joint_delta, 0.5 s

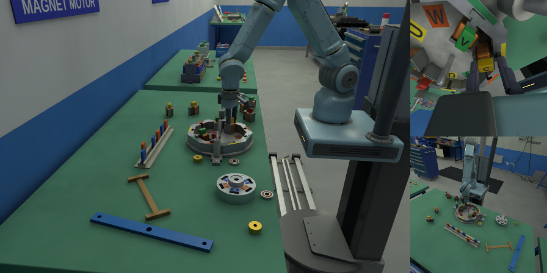R joints -24 33 -3 118 -7 34 42, 469 164 66, 0 -1 -100, -51 -86 1, 31. Torso joints 542. Base. Camera 447 1223 498, 9 -90 -43, -99 -11 1

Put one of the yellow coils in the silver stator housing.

R499486499495492523493503
